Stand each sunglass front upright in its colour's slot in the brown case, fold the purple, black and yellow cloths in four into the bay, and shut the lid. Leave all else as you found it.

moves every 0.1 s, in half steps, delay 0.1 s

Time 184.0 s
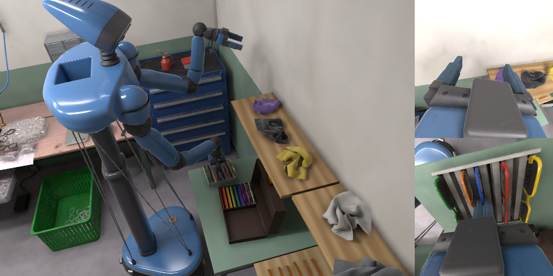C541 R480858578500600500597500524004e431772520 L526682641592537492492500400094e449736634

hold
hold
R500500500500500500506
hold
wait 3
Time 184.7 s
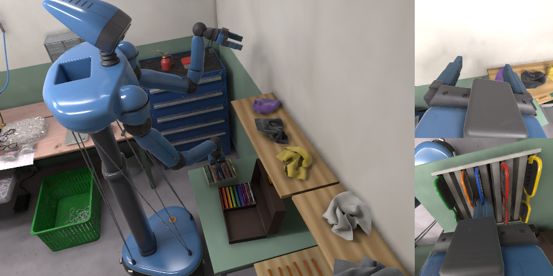C541 R480858578500600500597500524004e432772520 L526682641592537492492500400094e449736634

hold
hold
R500492500
R500482500
R498472500
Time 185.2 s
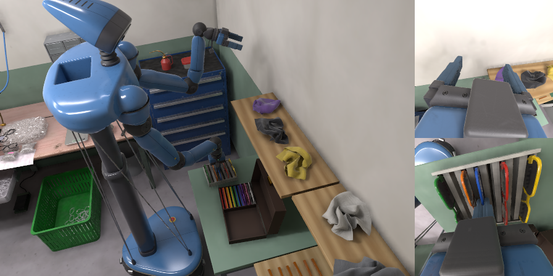C541 R480858578500600500597500524004e431772520 L526682641592537492492500400094e449736634

R498462500
R500454500
R502450498
R506454490
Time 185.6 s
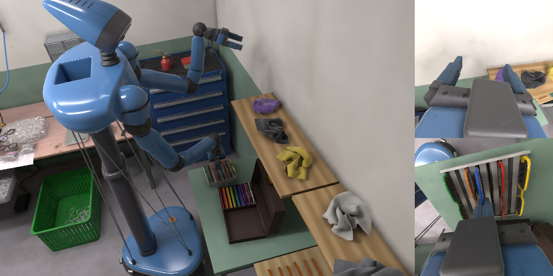C541 R480849578500600500597500524004e429773518 L526682641592537492492500400094e449736634

R510462480
R519472466500502502500
R529480452500504500500
R535490439498504500500
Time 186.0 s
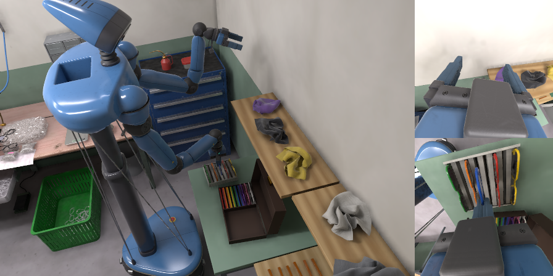C541 R483841574500600500597500524004e429774515 L526682641592537492492500400094e449736634

R539496433498504500500
R541498431500506500500
R543498427500506500500
R543500425500506500500
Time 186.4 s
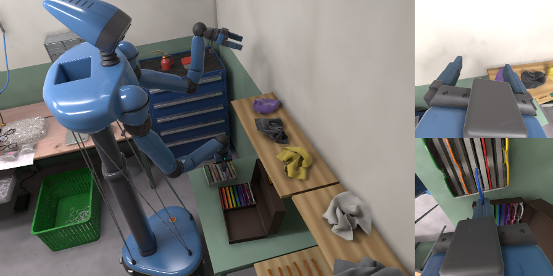C541 R492839557499600500598500519004e429776508 L526682641592537492492500400094e449736634

R543500427498506498500
R541500429498506498500
R539502433500506500500
R537506439
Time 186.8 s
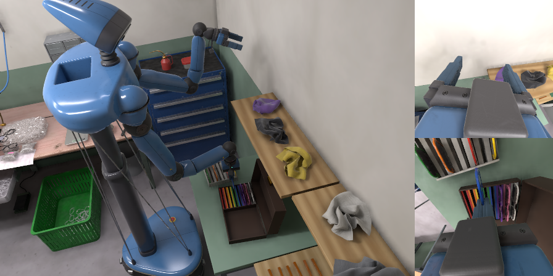C541 R502840541500600500599500515004e431776504 L526682641592537492492500400094e449736634

R533510445
R525520458498502498500
R516528472
R506528486
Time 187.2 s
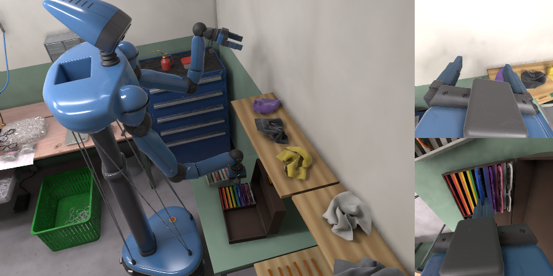C541 R508843530500600500599500513004e434775503 L526682641592537492492500400094e449736634

R502524496
R500524500
R500522500
R500512500
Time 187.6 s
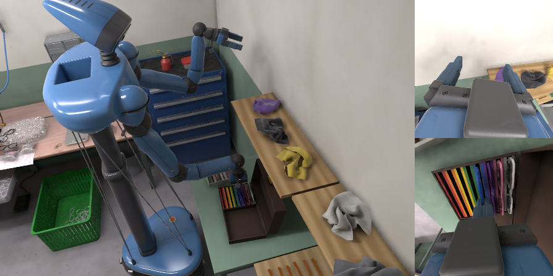C541 R509849529500600500599500513004e435775503 L526682641592537492492500400094e449736634

hold
hold
R498500500
R498504500
R500508500
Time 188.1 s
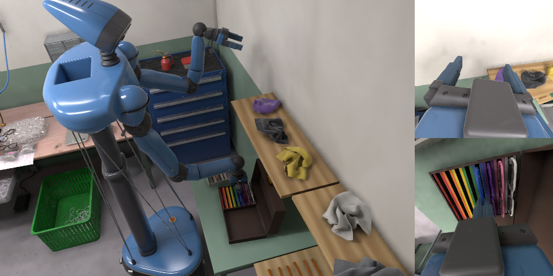C541 R509850529500600500599500513004e435775503 L526682641592537492492500400094e449736634

R500510500
R500510500
R500510500
R500510500
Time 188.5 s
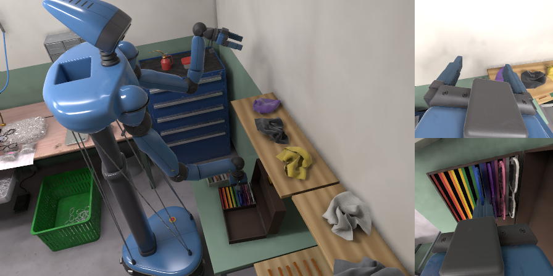C541 R509853529500600500599500513004e436775503 L526682641592537492492500400094e449736634

R500510500
R498510500
R498510500
R500512500
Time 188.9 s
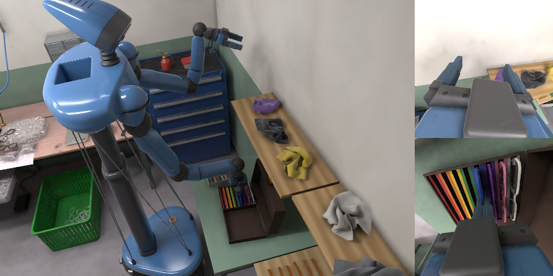C541 R509855529500600500599500513004e436774503 L526682641592537492492500400094e449736634

R500512500
R500510500
R500508500
hold
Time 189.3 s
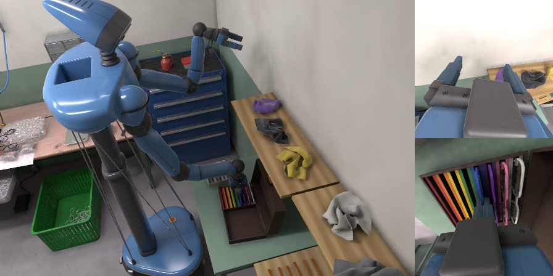C541 R509858529500600500599500513004e437774504 L526682641592537492492500400094e449736634

hold
hold
R500500500500500500515
R500500500500500500510
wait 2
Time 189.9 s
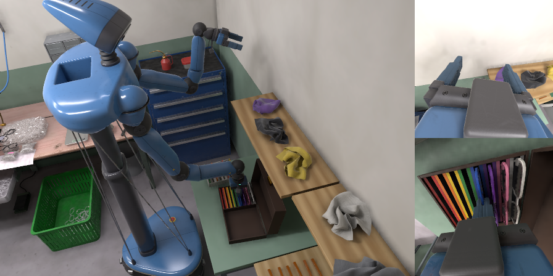C541 R509858529500600500599500513011e437774504 L526682641592537492492500400094e449736634

hold
R500498500
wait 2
R498492500
R500484500
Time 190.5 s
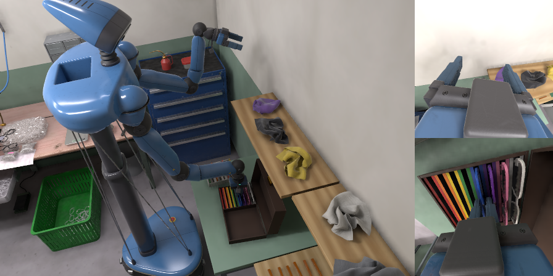C541 R509858529500600500599500513014e437774504 L526682641592537492492500400094e449736634

R500474500
R498468500
R492464504
R486462512
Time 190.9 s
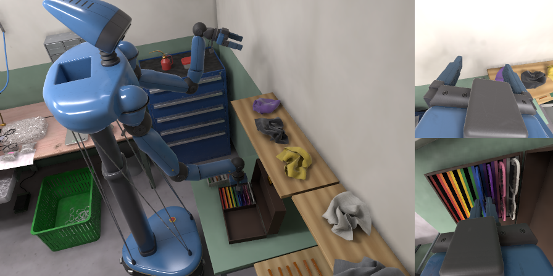C541 R509853529500600500599500513014e435775503 L526682641592537492492500400094e449736634

R474466526500498500500
R461474537500496502500
R453484545500496502500
R447492551500496500500
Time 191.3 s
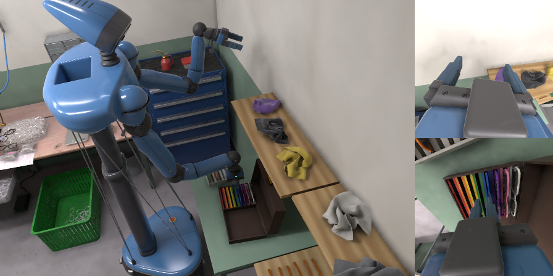C541 R503845535500600500599500514014e430776503 L526682641592537492492500400094e449736634

R443496557500496500500
R441498559500494500500
R439498559502494500500
R439498559502496502500
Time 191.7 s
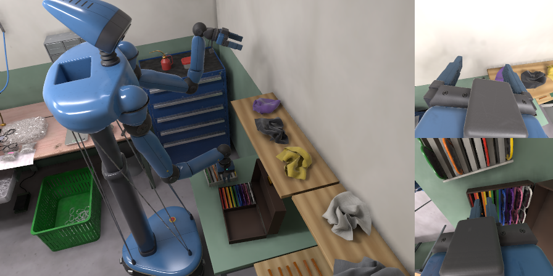C541 R491844547500600499598500518014e424777503 L526682641592537492492500400094e449736634

R439500559500496502500
R439498559500494500500
R441500557502494500500
R445502553502496502500
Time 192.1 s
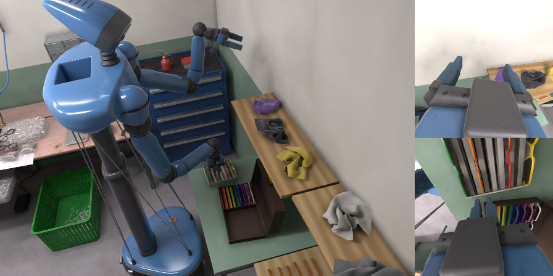C541 R477844560500600499598500522014e420778505 L526682641592537492492500400094e449736634

R451508547500498502500
R457514543500498500500
R469524533
R480530520
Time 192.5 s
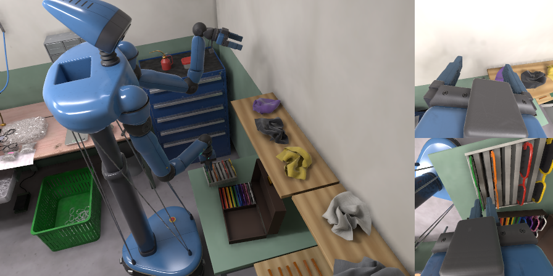C541 R465847572500600500597500524014e419777508 L526682641592537492492500400094e449736634

R490520508
hold
R500500500
hold
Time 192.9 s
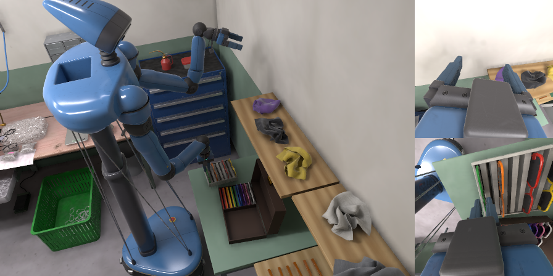C541 R463850574500600500597500524014e419777509 L526682641592537492492500400094e449736634

R500500500
R500508500
R500520500
R500526500
R500526500
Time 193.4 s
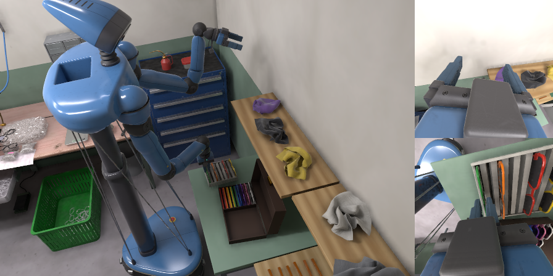C541 R463853574500600500597500524014e419777509 L526682641592537492492500400094e449736634

R500524500
R500518500
R498510500
hold
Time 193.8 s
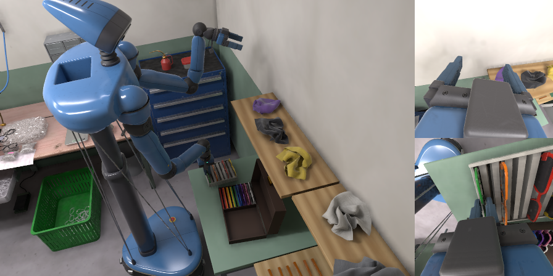C541 R463858574500600500597500524014e420777510 L526682641592537492492500400094e449736634

hold
hold
R500498498500500500496
hold
R500500500
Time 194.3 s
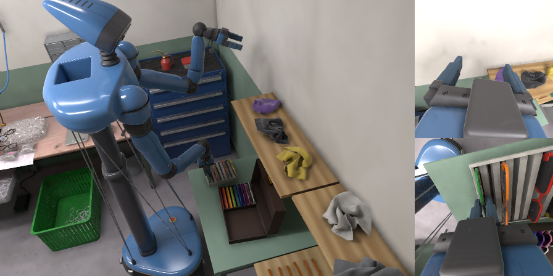C541 R463858574500600500597500524014e420777510 L526682641592537492492500400094e449736634

R500500500500500500497
hold
R500500500500500500497
hold
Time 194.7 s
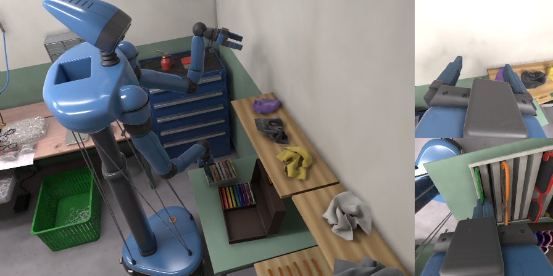C541 R463858574500600500597500524005e420777510 L526682641592537492492500400094e449736634

hold
R500500500500500500506
hold
hold
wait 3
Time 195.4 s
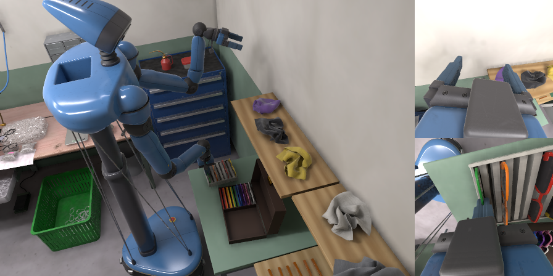C541 R463858574500600500597500524004e420777510 L526682641592537492492500400094e449736634

hold
R500492500
R500482500
R500472500
R500462500
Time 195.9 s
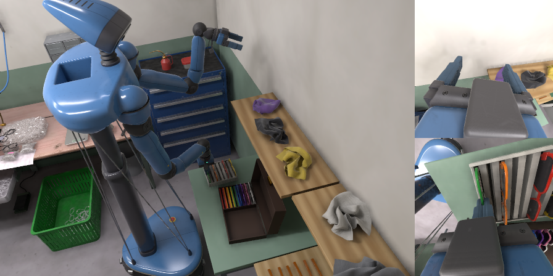C541 R463856574500600500597500524004e420777509 L526682641592537492492500400094e449736634

R500452500
R500450498
R504456494
R512464486
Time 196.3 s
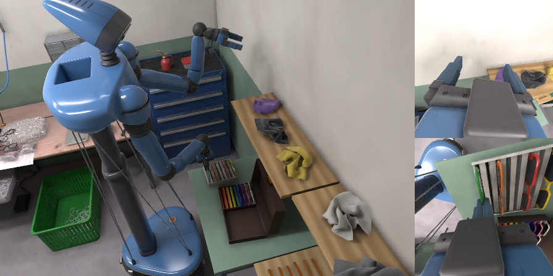C541 R463845573500600500597500524004e419778507 L526682641592537492492500400094e449736634

R526474474
R535480461500502500500
R541488453500504500500
R545494447500506500500
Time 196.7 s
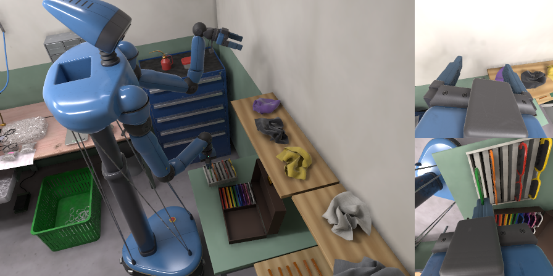C541 R470840567500600500597500523004e419778505 L526682641592537492492500400094e449736634

R547498443500506500500
R549498441498504500500
R553498441498504498500
R553498441500506498500
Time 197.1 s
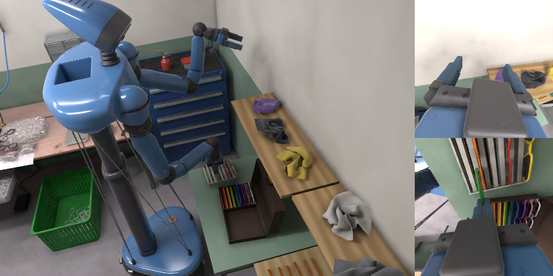C541 R480839554499600500598501520004e420778502 L526682641592537492492500400094e449736634

R553500441500506500500
R553500441498506500500
R549502443
R545504445500504498500
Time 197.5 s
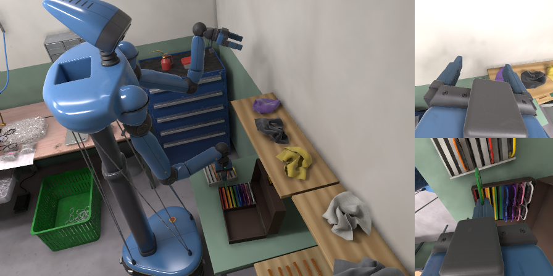C541 R491839542499600500599501515004e423778502 L526682641592537492492500400094e449736634

R543506451
R537512457
R527520468
R520526478
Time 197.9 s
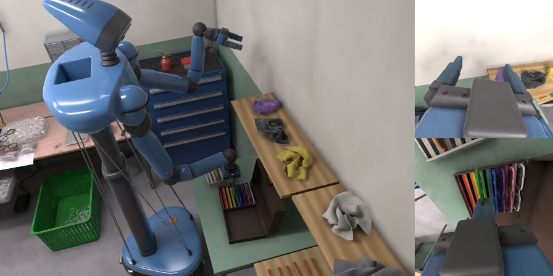C541 R501842530500600501599500514004e428777501 L526682641592537492492500400094e449736634

R510526490
R502524498
R498524500
R498520500
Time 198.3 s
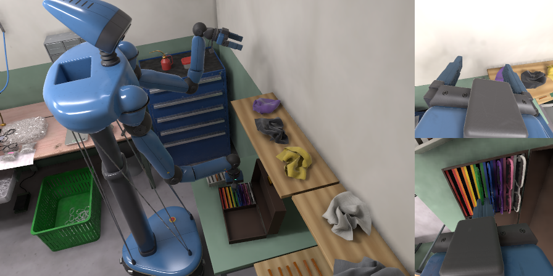C541 R503848528500600500599500514004e429777501 L526682641592537492492500400094e449736634

R498512500
hold
R500500500
hold
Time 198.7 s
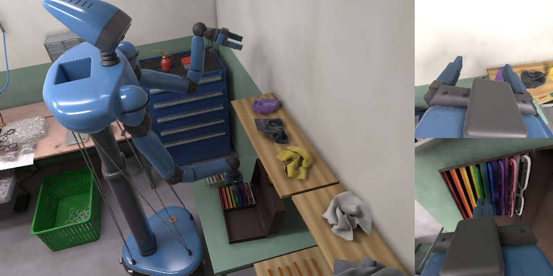C541 R503850528500600500599500514004e429777501 L526682641592537492492500400094e449736634

hold
R500504500
R500508500
R500510500
R500510500
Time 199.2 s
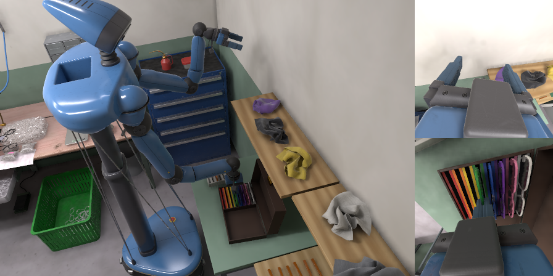C541 R503852528500600500599500514004e429777501 L526682641592537492492500400094e449736634

R500510500
R500510500
R500510500
R500510500
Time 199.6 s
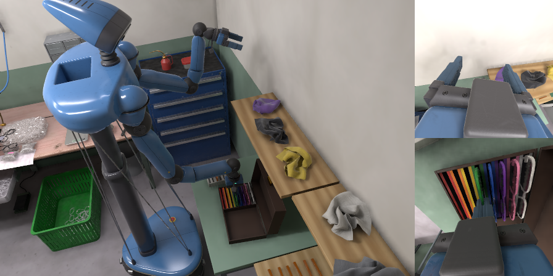C541 R503854528500600500599500514004e430776501 L526682641592537492492500400094e449736634

R500510500
R498510500
R498510500
R500510500
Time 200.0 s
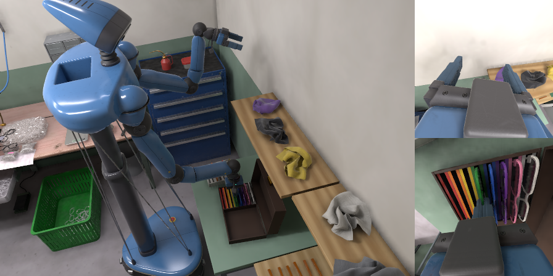C541 R503857528500600500599500514004e431776502 L526682641592537492492500400094e449736634

R500508500
hold
hold
R500500500500500500514
R498500500500500500510
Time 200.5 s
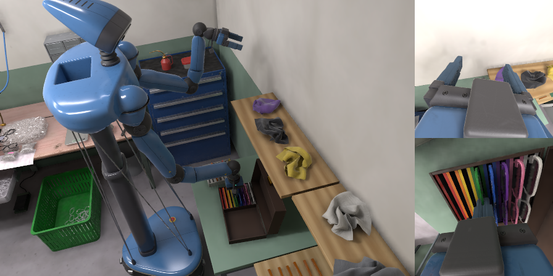C541 R503858529500600500599500514004e431776502 L526682641592537492492500400094e449736634

R500500500
hold
hold
hold
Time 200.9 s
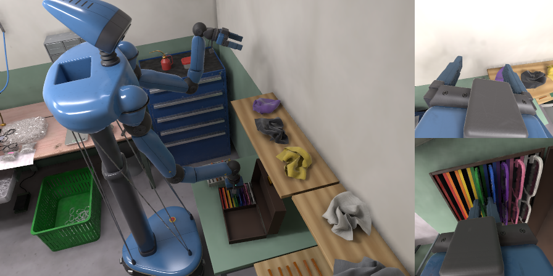C541 R503858529500600500599500514015e431776502 L526682641592537492492500400094e449736634

hold
hold
R500492500
R500482500
R498474500
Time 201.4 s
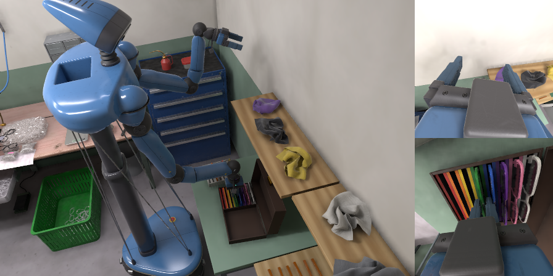C541 R503856529500600500599500514014e431776502 L526682641592537492492500400094e449736634

R498468500
R498462506
R500460518
R501466536
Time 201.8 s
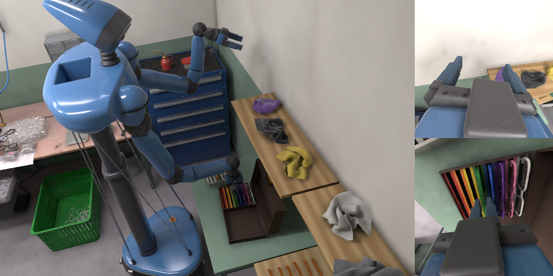C541 R503848530500600500599500514014e429777501 L526682641592537492492500400094e449736634

R501474554500498500500
R499484570500496502500
R497492578500494502500
R499496582500494500500
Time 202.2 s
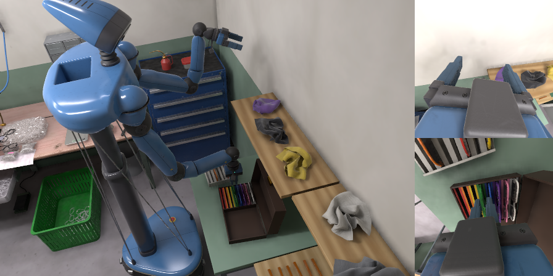C541 R503844545500600500599500517014e433775507 L526682641592537492492500400094e449736634

R499498584500494500500
R497498584500494500500
R497496584502494500500
R499498582502494500500
